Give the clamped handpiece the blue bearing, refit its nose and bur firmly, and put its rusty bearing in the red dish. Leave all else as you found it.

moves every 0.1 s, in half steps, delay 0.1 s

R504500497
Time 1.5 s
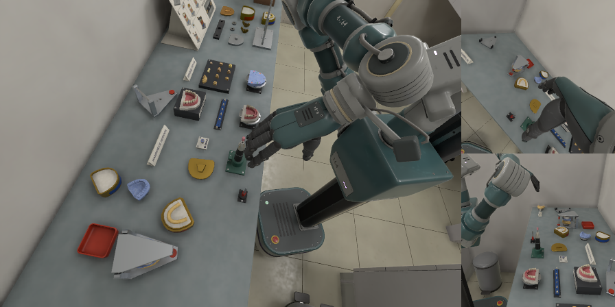C560 R534592300501600500401501484096t515488623i521606624m504606625r487607622l472604602e548557385

B499505500
B497517500
R503500495 B495532500
B493546500
B492554501
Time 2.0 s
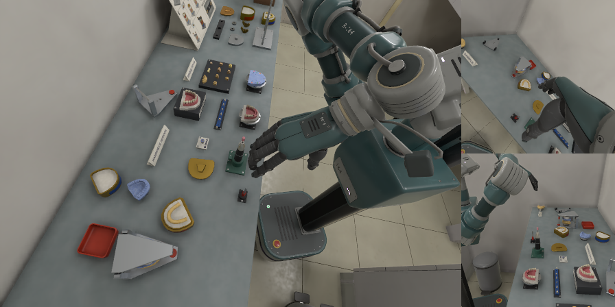C560 R536592292501600499401501484096t515488623i521606624m504606625r487607622l472604602e550556379

B491555501
B492549501
B494537500
B497522500
hold
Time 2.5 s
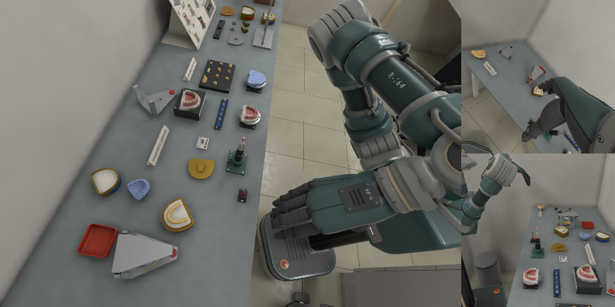C560 R545592266501600500401501484096t515488623i521606624m504606625r487607622l472604602e558557354

hold
hold
hold
hold
hold
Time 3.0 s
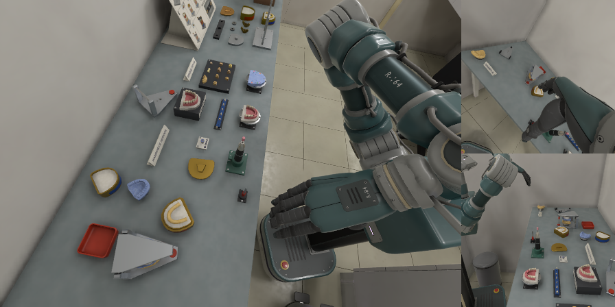C560 R544592267501600499401501484096t515488623i521606624m504606625r487607622l472604602e559557352

hold
hold
hold
hold
Ri501500500r500495501
Rm501500500r500472499l501485506
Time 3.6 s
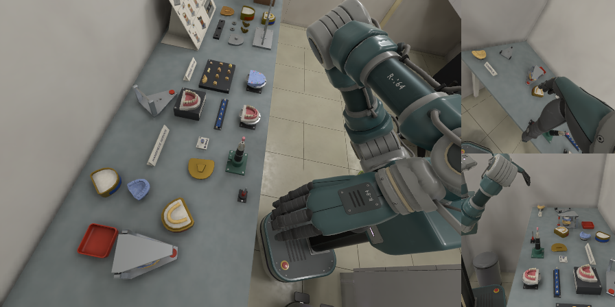C560 R545592266501600500401501484096t515488623i521606624m504606625r487607622l472604602e559557352

Ri502500500m502500500r501440477l505454502
Rr502443452l507437477
Rr505469448l506455454
Rr502494470l504484459
Rr500500490l500500480
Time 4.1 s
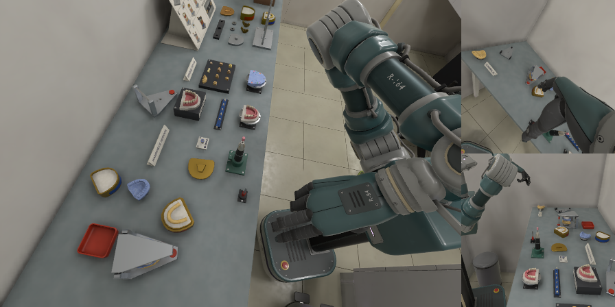C560 R545592266501600500401501484096t515488623i523605624m506606625r490540577l478539581e559557352

Rr500500498l500501494
R502500500500502500500t500504501i500493501m500496500r500500498l501500497
R500502508500506500500t500510501i500487501m500490500
R496506523500512500500t500511501i501486501m500488500
R489512541500520500500t500513500i501489500m500488500
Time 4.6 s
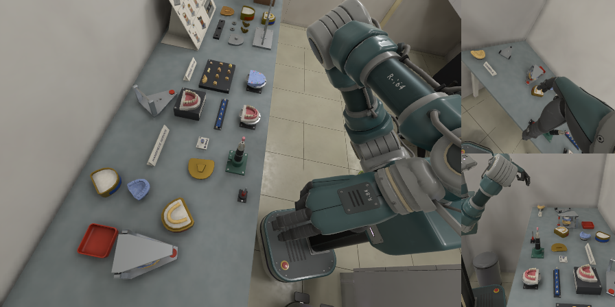C560 R544592267501600500401501486092t515493624i523598626m506602625r490540566l479539560e559557352

R485516560500528500500t500512500i500489500m500488500
R478520577500538500500t500512500i500490500m500488500e520504551
R474524590500544500500t500506500i500496500m500490500e538496560
R473526597500548502500t500504500i500497500m501495500e534504561
R472526599502550502500t500499500i500499500m501500500e529510556
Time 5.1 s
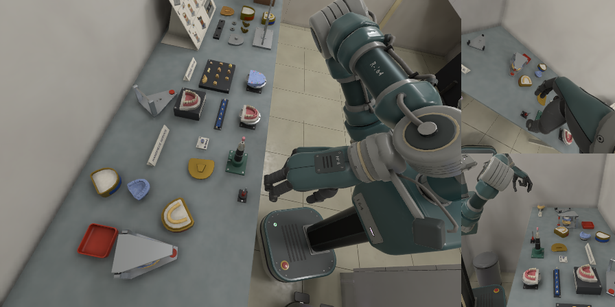C560 R539597285501600499401501514056t515510624i524581626m506582625r490540566l479539560e563558364

R468526600502550500500t500507500i500495500m500497500r500500499e534508553
R470526599502550500500t500501500i500499500m500499500r499500500e530512553
R472526601502550500500t500504500i500498500m500498500e518524552
R472528599500550500500t499500500i500501500r500500501e511530549
R471534597500550500500e522520541
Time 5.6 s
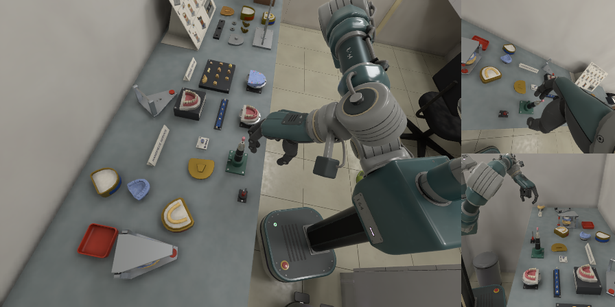C560 R531604312500600499418501557050t515514624i524578626m506579625r490540566l479539559e571561378

R474540588502550502500e520514531
R480552569502550502500e501518518
R484560548502548500500e487520508
R491560526502538500500e482516499
R498548511502528500500
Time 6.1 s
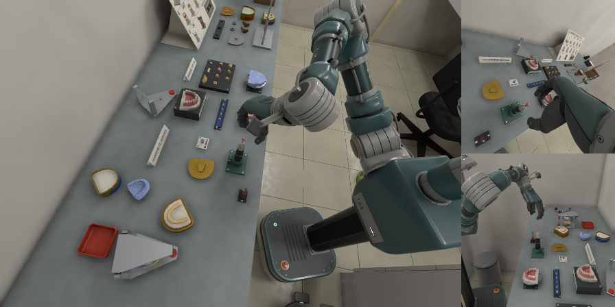C560 R523619334500600499455501589050t515514624i524579626m506579625r490540566l479539559e571567385

R502534502500518502500
R502522500500510500500
R502512500500504500500
R502508498
hold
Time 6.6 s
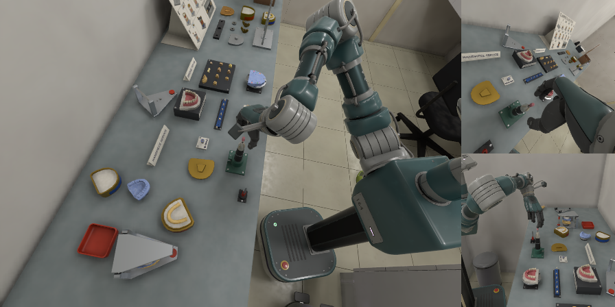C560 R523626335500600500466500594050t515514624i524579626m507579625r490540566l479539559e569569384

hold
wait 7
R504500497
R506498497
hold
hold
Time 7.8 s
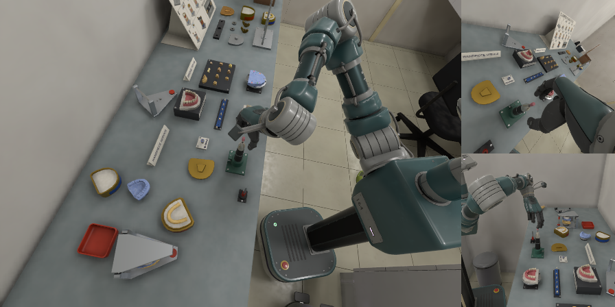C560 R523627335500600500466500594050t515514624i524579626m507579625r490540566l479539559e569569384

hold
R500510500t500504500i500495500m500495500
R500520502t500505500
R499534506i500494500m500495500
R498546509502500500500t500504500i500494500m500495500
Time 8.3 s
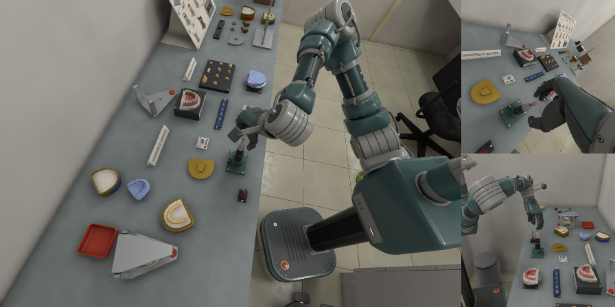C560 R523629335500600500466500594042t515518624i524575626m506575625r490540566l479539559e568569385

R498550509t500504500i500494500m500495500
R499546504t500504500i500494500m500495500e490512502
R500534502502500502500t500505500i500494500m500495500e492508500
R502522498t500505500i500494500m500495500e492508500
R502514498t500505500i500494500m500495500e496506503
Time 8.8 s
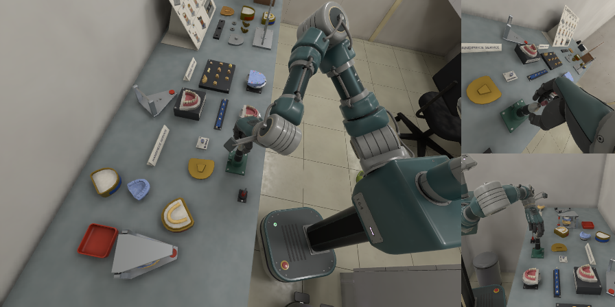C560 R522641337500600501466499594027t515524625i524565626m506567625r490540566l479539559e565573385

R502508500t500505500i500494500m500495500
R504504499t500505500i500493500m500495500
R504502497t500505500i500498500m500494500
Rt500504499i499496499m500498499r500500499
Rt501512496i498492497m499494497r500500497l500500498
Rt502520493i497488495m499490495
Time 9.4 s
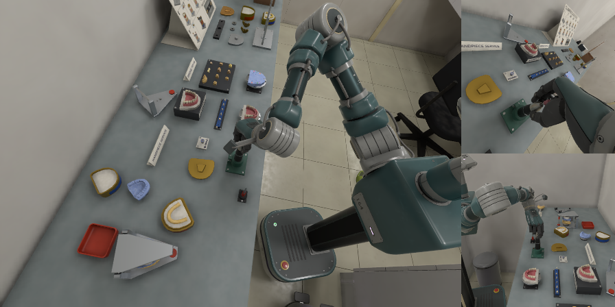C560 R522643337500600501466499594016t515529625i524560626m507561626r490540566l479539559e565574385

Rt502522492i497487495m499489495r500500497l501500497
Rr500500497
Rr500500497l501501497
Rr500500497
Rt501520493i498487495r500500497l500500498
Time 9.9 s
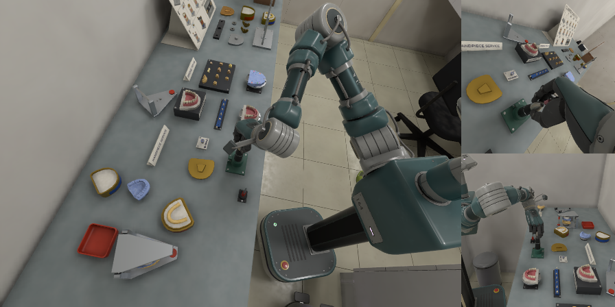C560 R522643337500600501466499594013t515532624i524559626m505561625r490540561l479539556e564574385

R504498499500498500500l500500498
R504498499500490500500r500501497l500500498
R504498497500478500500t500518494i497489496m500491496l500501498
R502498498500462500500t500520493i497488495m500490495
R502498500500450500500r499501499l500501499
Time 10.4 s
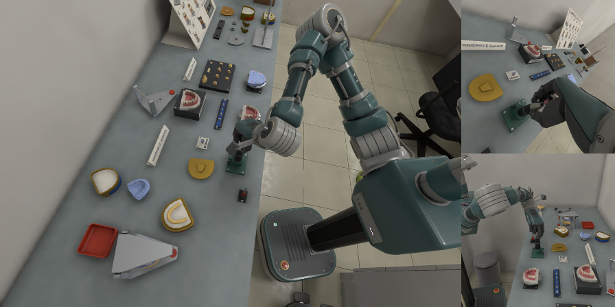C560 R522643337500600501458499591013t516532624i525558626m505561625r490541557l479540552e566575387

R502498500500444500500i497487495l500501499
R502498498502446500500r500501499e532528541
R502498498502460500500t497520493m501492497r500502499
R502500498500474500500t495521492m501493497
R502500498500480500500
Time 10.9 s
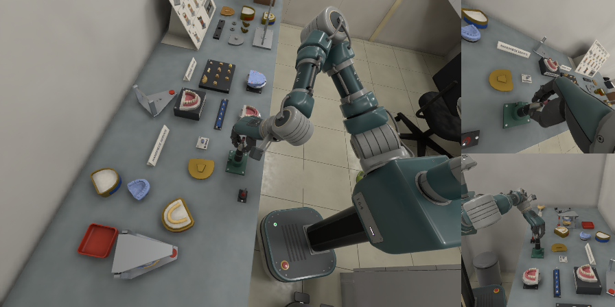C560 R523643337500600502424499565013t520531624i524559626m505558624r490542556l478541551e572581396

R501500496500480500500t493521492m500494497
R502500498500508500500
hold
hold
Rt495520492i498487495m500492496
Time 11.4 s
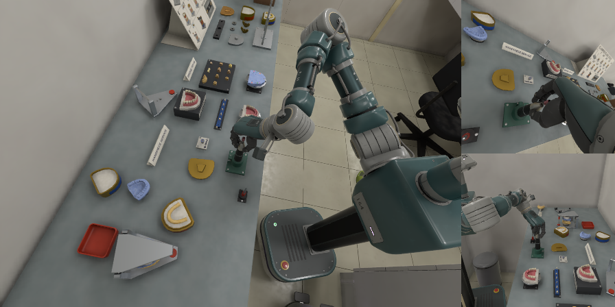C560 R522643337500600502421499562013t517531624i524559626m506560625r490543556l478541551e573582397

hold
R502498500500496500500t496525490i497485494m500490495
R502498500500490500500t497526490m500490496
R504498499500480500500
R504498499500474500500e517536527
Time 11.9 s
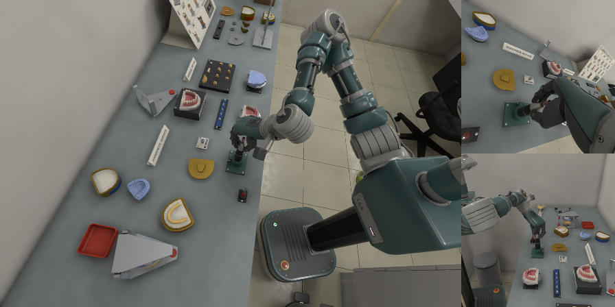C560 R522643337500600501420500559013t515531624i523558625m506559624r490543556l478541551e574583398

R504500499500470500500
R504500501500468500500m499489495
R504498501500466500500
R502498502502468500500
R502500502502468500500
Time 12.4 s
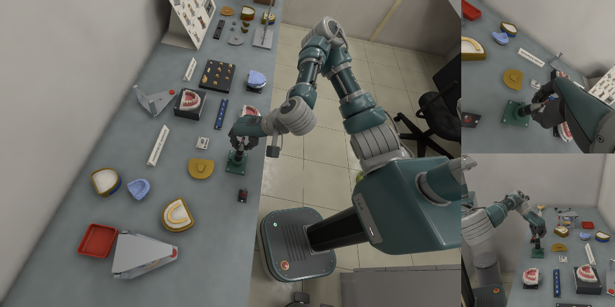C560 R522643337500600501407500536013t512531624i523558625m506560625r490543556l478541551e579591404

R502500502500468500500t502526490e523546524
R502498502500468500500
R502498502500468500500
R502500502500468500500
R503500504500468500500
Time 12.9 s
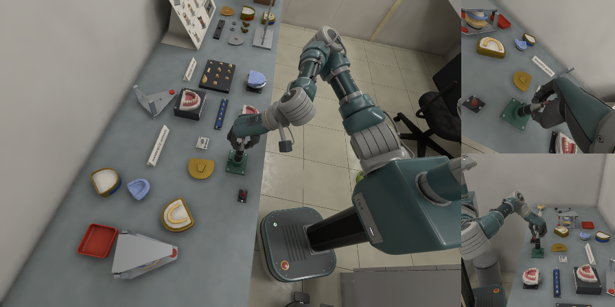C560 R523643337500600502400500507013t512531624i523558625m506560625r490543556l478541551e584600409

R502498502500468500500
R502498502500468500500
R503498504500472500500
R500498502500478500500
R500500502500486500500
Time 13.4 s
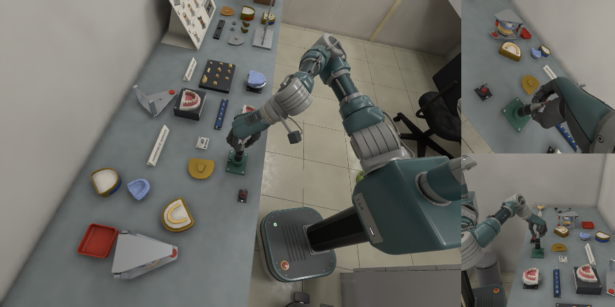C560 R523643337500600501402500479013t513531624i523558625m506560625r490543556l478541551e589607413

Rt503526490
hold
hold
R502500498500500500500
hold
hold
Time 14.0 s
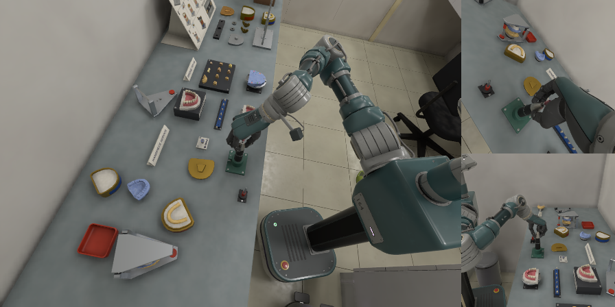C560 R523643337500600501404500473013t513531624i523558625m506560625r490543556l478541551e590608413

R502498500
R502498498
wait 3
R500500500t503519494i499490496m500492496
R500500502t501506499i500497499m500498499
R498500502t500499500i500501500m500501500
Rt499499500i499502500m500502500
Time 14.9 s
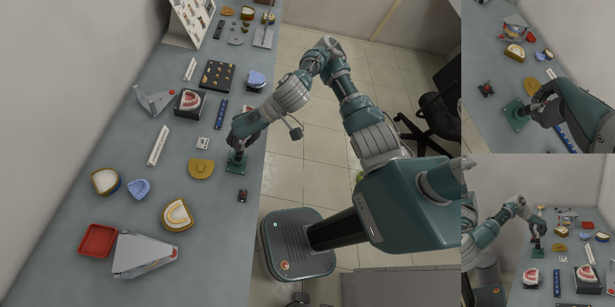C560 R523643337500600501404500473015t514530624i524558625m506560625r490543556l478541551e590608413

R496500501t499499499i499502500m500502500
R496500499t499499499i499502500m500503500
R495498497t500496500i500508500m500506501r500499502l500499501
R495498497498500500500t501491500i500514500m500511501r500498504l500499503
R495498497t502485500i500517500m500515500r500497505l501498506
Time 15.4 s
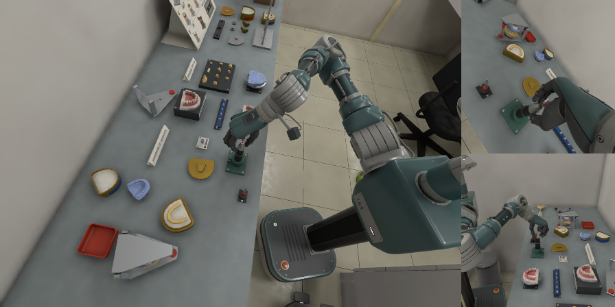C560 R521643337500600501404500473027t513523624i523565626m506566625r490542557l478541551e589607413

R496500499t502480499i500517500m500517500r500499506
R495498497498500500500t501483500i500517500m500518500
R495498497t500490500i500513500m500513500r500500504l500500502
R495500497t500497501r500500502l500500502
R495500497r500500502
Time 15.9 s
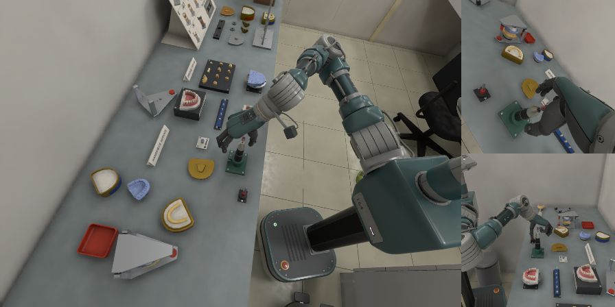C560 R519643337500600499404500473075t515501624i523591626m506591626r490540564l479539558e588607412

R493500497r500500501l500500502
R491498498
R483498505
R474498511500500500500
R470498502
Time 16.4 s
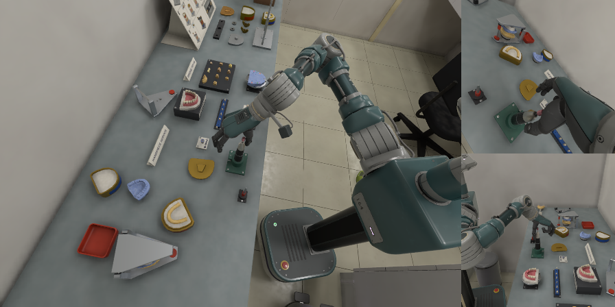C560 R515643338500600499404500473076t515501625i523592626m506592625r490540566l478539560e587606412

R469498487
R468498480t501501500
R469498475t503504500
R488498468t505504500
R507498464t504503500e486480488
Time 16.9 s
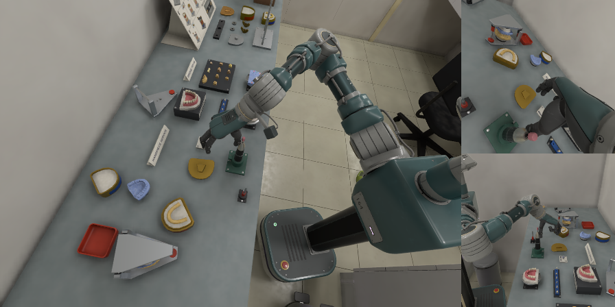C560 R507643334501600499404500473076t514501624i523592626m506592625r490540566l478539560e581601409

R525498481t501500500
R533498502t499499500
R535500516
R535502522t497492500
R533504526t494486499
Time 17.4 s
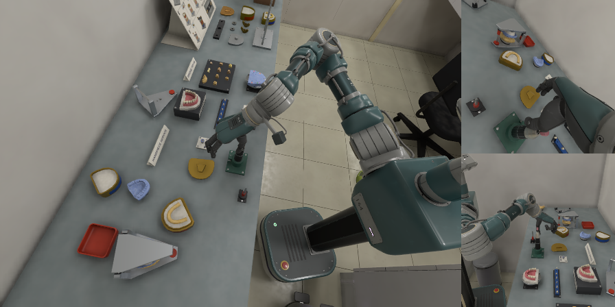C560 R512642332500600499404499473065t522512625i523592626m506592625r490540566l478539560e581601409

R524504528t489485498
R501500526t488491498
R483498515t497499500
R471498499t501503501
R469498486t503505501
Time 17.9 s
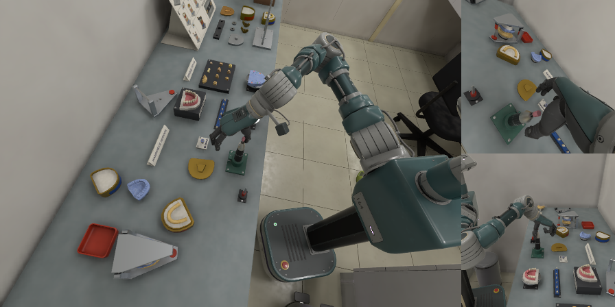C560 R514643339500600499404500473080t512497624i523592626m506592625r490540566l478539560e587606412

R470498479
R471498477
R488498470t505504501
R507498464t505503500e486480488
R525498481t502501500
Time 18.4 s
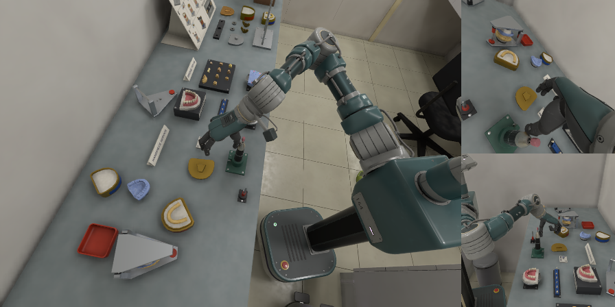C560 R507643332500600499404500473075t515502625i523592626m506592625r490540566l478539560e579600408

R533498502t500499500
R534500516
R535502522t497492499
R531504525t493488499
R521502527t489487498
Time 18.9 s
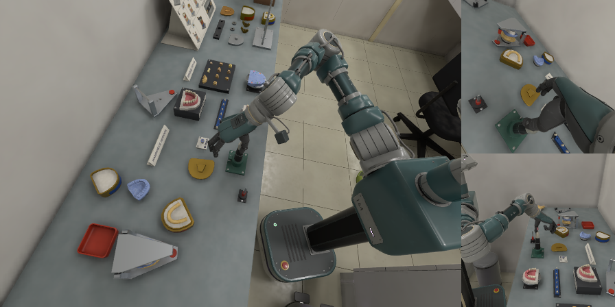C560 R514642333500600499404500473070t524507625i523592626m506592625r490540566l478539560e583602410

R501500526t488493498
R485500517t497500500
R473498499t501503501
R471498485t503504501
R468498480
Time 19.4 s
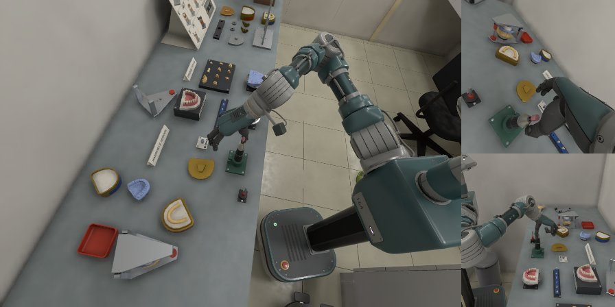C560 R512643338500600499404500473078t513499624i523592626m506592625r490540566l478539560e586605411

R470498481
R481498485t506505501
hold
Rt501501500
hold
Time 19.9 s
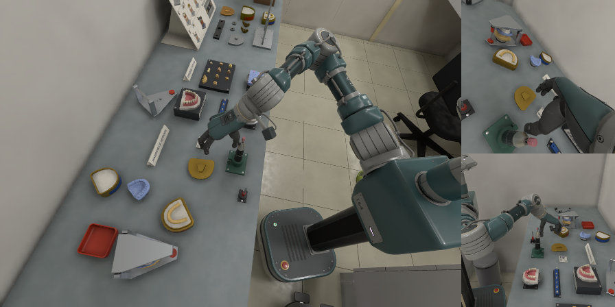C560 R506643335500600499404500473075t516502625i523592626m506592625r490540566l478539560e580601408

Rt499499500
hold
R506498487e500490498
R511498472
R519498472502502500500
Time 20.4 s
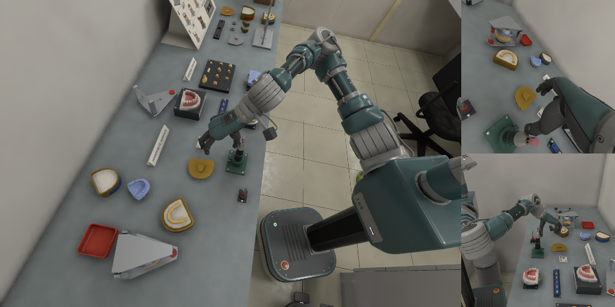C560 R507642333500600499404500473076t515501625i523592626m506592625r490540566l478539560e580600408

R529500491
R532498508
R536500518t500495499
R535502524t497490499
R529502527t492487499
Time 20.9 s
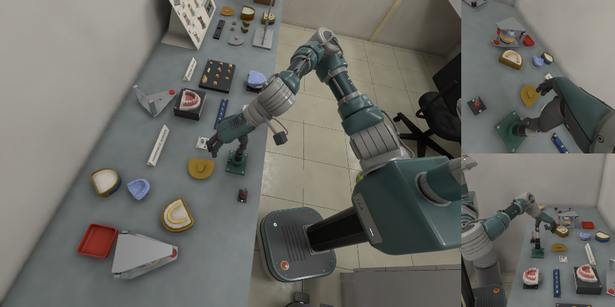C560 R513642332500600499403500474068t522509625i523592626m506592625r490540566l478539560e582600409

R511502526t489490499
R490500520t494497499
R477498508t500502500
R472498493t502504500
R470498483
